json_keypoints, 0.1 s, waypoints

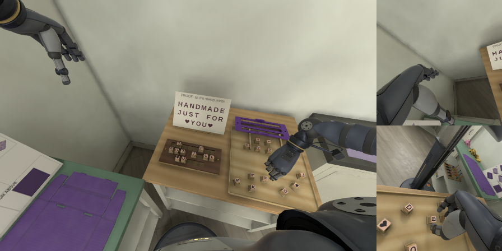R 274 -411 84, 0 0 -100, -52 86 0, 17, tips 15 24 125, 15 70 126, 6 43 74, -10 40 66, -21 39 60. L 536 203 475, 0 0 -100, -100 0 0, 96, tips 15 12 123, 21 -106 124, 4 -106 125, -13 -107 122, -28 -104 102. Base. Camera 125 -16 665, 63 -13 -77, -21 -98 0
{"right": {"points": [273.9, -410.9, 204.0, 283.4, -426.8, 84.0, 264.1, -394.7, 84.0], "thumb": [15.0, 24.3, 124.5], "index": [15.1, 70.2, 125.9], "middle": [6.4, 43.1, 73.8], "ring": [-9.8, 40.0, 66.0], "little": [-21.5, 38.8, 59.7]}, "left": {"points": [536.5, 202.7, 594.5, 478.4, 202.5, 474.6, 594.4, 202.6, 474.5], "thumb": [15.1, 12.0, 123.1], "index": [21.1, -105.7, 124.2], "middle": [4.0, -106.2, 125.3], "ring": [-12.5, -106.9, 121.5], "little": [-28.1, -104.4, 102.2]}, "base": [0.0, 0.0, 0.000]}

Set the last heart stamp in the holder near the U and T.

{"right": {"points": [225.1, -496.8, 181.7, 232.8, -514.3, 61.7, 217.5, -479.9, 61.6], "thumb": [15.2, 23.9, 124.5], "index": [15.0, 69.9, 125.8], "middle": [6.3, 43.3, 73.3], "ring": [-9.8, 39.9, 65.9], "little": [-21.4, 38.8, 59.6]}, "left": {"points": [536.8, 202.7, 594.4, 478.7, 202.7, 474.4, 594.7, 202.7, 474.4]}, "base": [0.0, 0.0, 0.001]}
